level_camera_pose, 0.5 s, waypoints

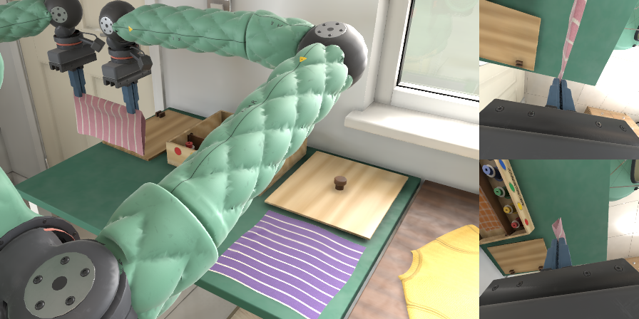R -259 449 1040, 2 100 2, -54 3 -84, 2. L -420 448 1146, 1 100 2, -54 3 -84, 2. Base. Camera 671, 0 50 87, 100 0 0
R435612510502600502446503416002 L395612537501600502446503416002 B500500500

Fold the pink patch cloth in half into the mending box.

R451607517504600505446506416001 L410607544503600505446506416004
